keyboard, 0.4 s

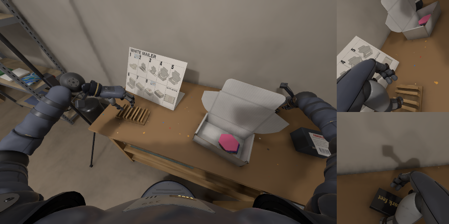R 697 556 480, -11 97 24, 86 -3 50, 70, tips 15 4 124, 24 89 125, 6 89 125, -10 40 66, -22 39 59. L -211 428 372, 20 98 7, -93 21 -31, 37, tips 15 -21 125, 24 -73 125, 6 -73 125, -10 -40 66, -22 -39 59. Base. Head 1 52. Camera 585, 0 79 62, 100 0 0

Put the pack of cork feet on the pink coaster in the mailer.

R> f9 L> x1
